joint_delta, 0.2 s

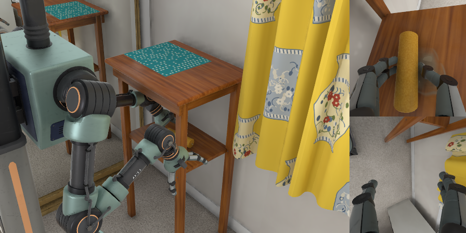R joints -22 7 140 5 -88 5, 389 -250 710, 50 0 -86, 86 1 50, 126, tips 0 -75 146, 12 74 147, -12 74 147. L joints 31 0 48 37 -58 -9, 653 116 563, 38 -51 -77, -93 -18 -33, 38, tips 0 27 145, 12 -28 146, -12 -28 146. Torso joints 550. Base. Camera -312 -1031 1569, 54 66 -51, 78 -63 1

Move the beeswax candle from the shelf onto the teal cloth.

R500500500500500500500i500500500m500500500 L435493614481498508484t500484495i500513496m500513496 B500500500
